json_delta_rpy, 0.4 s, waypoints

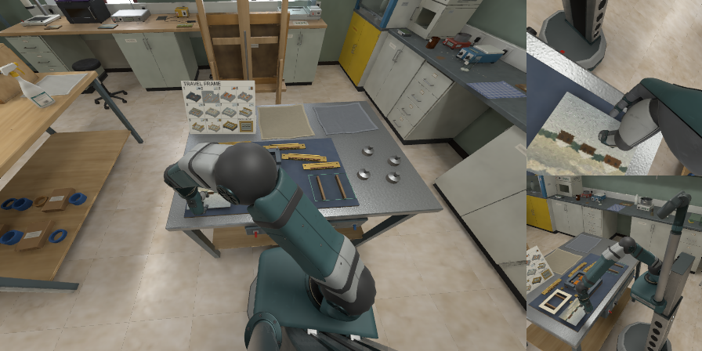R 325 457 93, 59 -1 -81, -81 -2 -59, 16, tips 15 25 124, 15 69 126, 7 44 74. Base. Head 6 55. Camera 12 180 771, 57 6 -82, 10 -99 0

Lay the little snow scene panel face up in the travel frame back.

{"arm": {"position": {"x": -3.7, "y": 6.1, "z": -38.5}, "rotation": {"roll": 1.2, "pitch": -0.6, "yaw": 9.8}, "thumb": {"thumb_x": 0.1, "thumb_y": -0.2, "thumb_z": 0.0}, "index": {"index_x": -0.2, "index_y": 0.0, "index_z": -0.8}, "middle": {"middle_x": 0.0, "middle_y": -0.4, "middle_z": -0.5}}}
